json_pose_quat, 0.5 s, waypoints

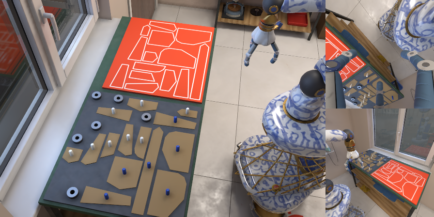R 273 -127 283, 0 -1 -100, 0 100 -1, 110, tips 0 -65 147, 53 31 147, -53 31 147. Base. Camera 819 830 1233, -10 -62 -78, -99 16 0
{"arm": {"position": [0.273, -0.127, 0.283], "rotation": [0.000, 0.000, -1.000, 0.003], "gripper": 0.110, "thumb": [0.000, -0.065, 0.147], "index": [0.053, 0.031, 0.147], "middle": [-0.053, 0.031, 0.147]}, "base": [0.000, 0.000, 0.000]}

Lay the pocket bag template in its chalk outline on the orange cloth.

{"arm": {"position": [0.273, -0.127, 0.286], "rotation": [0.000, 0.000, -1.000, 0.000], "gripper": 0.073, "thumb": [0.000, -0.051, 0.147], "index": [0.034, 0.020, 0.147], "middle": [-0.034, 0.020, 0.147]}}
